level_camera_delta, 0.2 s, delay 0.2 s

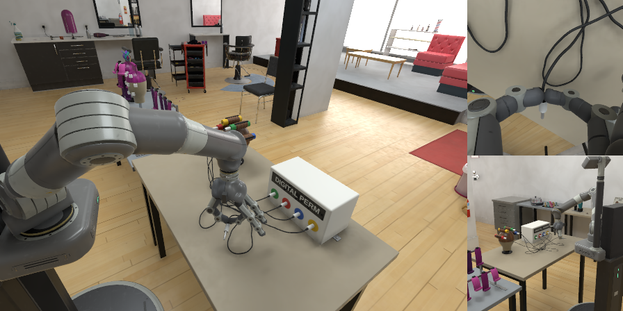R 7 633 595, 3 99 -13, 97 -6 -21, 0, tips 0 -14 158, 30 114 166, 0 8 160, -30 114 166. Camera 724, 2 52 85, 100 -3 0

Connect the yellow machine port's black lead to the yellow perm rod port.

R464468575514455486500t500503498i500501499m500496498r500501499
